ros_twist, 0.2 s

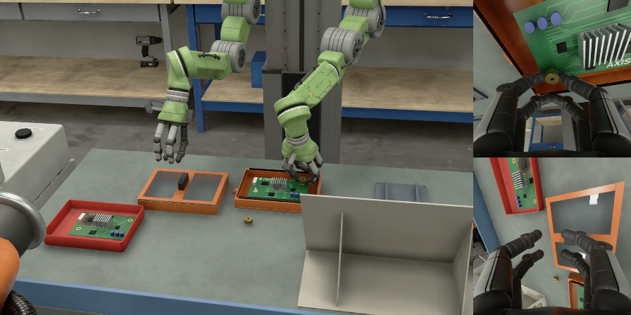R 535 -289 137, 46 -10 -88, -88 10 -46, 29, tips 19 -23 147, 18 22 146, -18 22 146, -18 -22 146. L 428 66 44, -33 10 -94, -29 -96 0, 15, tips 19 15 146, 18 -16 146, -18 -5 142, -18 5 142. Base. Camera 1821 212 917, -84 -20 -50, -21 98 -5

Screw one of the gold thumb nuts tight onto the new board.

right_twist: {linear: {x: 0.000, y: 0.000, z: 0.000}, angular: {x: 0.00, y: 0.00, z: 0.00}}
right_gripper: {position: 0.029}
right_thumb: {thumb_x: 0.000, thumb_y: 0.000, thumb_z: 0.000}
right_index: {index_x: 0.000, index_y: 0.000, index_z: 0.000}
right_middle: {middle_x: 0.000, middle_y: 0.000, middle_z: 0.000}
right_ring: {ring_x: 0.000, ring_y: 0.000, ring_z: 0.000}
left_twist: {linear: {x: 0.011, y: 0.024, z: 0.001}, angular: {x: 0.00, y: 0.01, z: -1.80}}
left_gripper: {position: 0.000}
left_thumb: {thumb_x: 0.000, thumb_y: 0.005, thumb_z: 0.006}
left_index: {index_x: 0.000, index_y: -0.006, index_z: 0.011}
left_middle: {middle_x: 0.000, middle_y: -0.011, middle_z: 0.008}
left_ring: {ring_x: 0.000, ring_y: 0.008, ring_z: 0.013}
cmd_vel: {linear: {x: 0.000, y: 0.000}, angular: {z: 0.00}}
